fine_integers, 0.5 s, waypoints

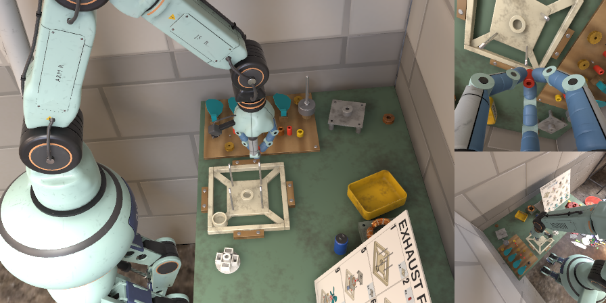R 381 -38 127, 1 0 -100, 35 93 1, 8, tips 0 -13 146, 9 5 146, -10 6 146. Base. Camera 215 -779 1035, 8 64 -77, 96 -25 -10
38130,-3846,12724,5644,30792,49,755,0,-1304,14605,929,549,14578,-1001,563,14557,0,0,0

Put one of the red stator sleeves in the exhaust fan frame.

37928,-4620,11924,5631,30829,-47,0,0,13,13958,-406,-396,13676,298,-336,13657,6,12,2
